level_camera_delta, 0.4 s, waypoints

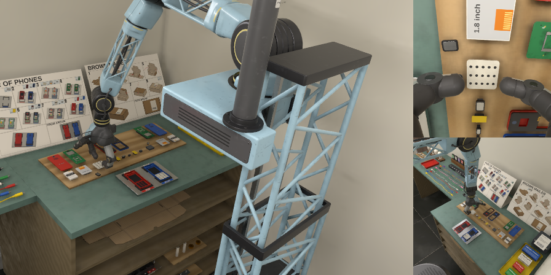R -297 987 1477, -3 100 2, -72 -4 69, 41, tips 0 -33 158, 30 125 157, 0 31 160, -30 125 157. Camera 1022, 7 49 87, 99 -13 0

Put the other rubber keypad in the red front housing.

R499515501501500500501t500501500i500500500m500499500r500500500
